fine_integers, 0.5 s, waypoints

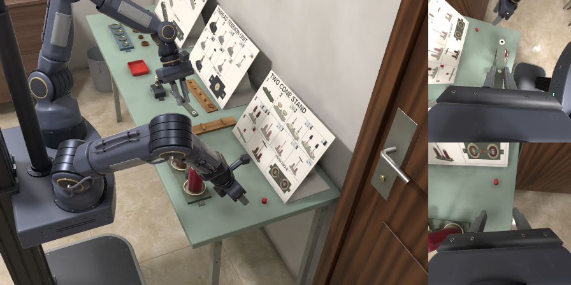R 533 -259 123, 49 9 -87, 18 -98 -1, 59. L 446 19 329, 10 -51 -86, -98 -18 0, 17. Base. Camera 15 -1174 1302, 31 67 -67, 92 -39 4
53345,-25872,12321,-29744,-2644,-7951,5853,44598,1945,32876,21023,-17544,5871,1741,0,0,0

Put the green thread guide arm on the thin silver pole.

53358,-25863,12336,-29747,-2645,-7948,5853,42960,462,32003,19254,-19153,5308,871,11,-17,2
